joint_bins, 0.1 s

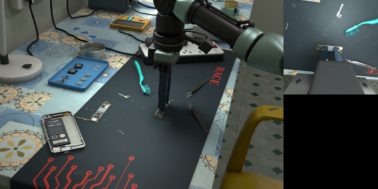R joints 22 20 3 84 -1 -104 -24, 451 -176 20, 0 0 -100, -1 -100 0, 16. Torso joints 623. Camera 290 555 467, 24 -83 -50, -95 -31 5

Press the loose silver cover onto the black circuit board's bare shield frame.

128 127 128 128 128 128 128 31 128
